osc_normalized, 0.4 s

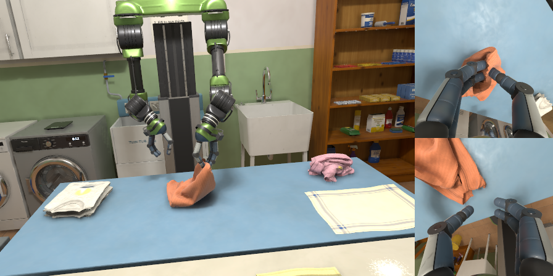R 459 -112 1005, 9 14 -99, -44 -88 -17, 36, tips 0 -27 146, 12 26 147, -12 26 146. L 702 52 1031, 11 -8 -99, 44 -89 12, 2, tips 0 15 144, 12 -3 147, -12 -4 145. Base. Camera 1710 -66 1458, -94 12 -31, 14 99 -6

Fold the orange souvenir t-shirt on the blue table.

[0.071, -0.204, 0.065, 0.084, -0.092, 0.065, 0.44, 0.000, 0.000, 0.000, 0.000, 0.000, 0.000, 0.000, 0.000, 0.000, 0.222, -0.023, -0.051, 0.066, -0.033, 0.007, 1.00, 0.000, 0.000, 0.000, 0.000, 0.000, 0.000, 0.000, 0.000, 0.000, 0.000, 0.000, 0.000]
